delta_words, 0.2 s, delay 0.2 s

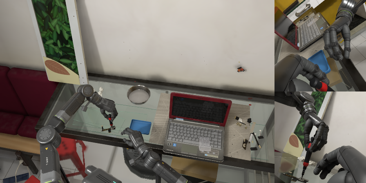R -134 1371 887, -62 57 53, -12 -74 66, 20, tips 15 29 125, 24 64 126, 6 64 125, -10 40 66, -21 39 60. L -211 1314 975, 7 100 -6, -98 8 18, 7, tips 15 -35 124, 27 -58 126, 6 -55 124, -10 -43 56, -22 -42 51. Camera 1422, -3 75 66, 100 5 0

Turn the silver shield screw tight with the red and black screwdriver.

R right 0 tipaway 0 close 1t500500500i500500500m501500500r500500501l501500500 L right 1 down 4 cw 9 close 7t507481494i493517493m500503499r500500500l500500500
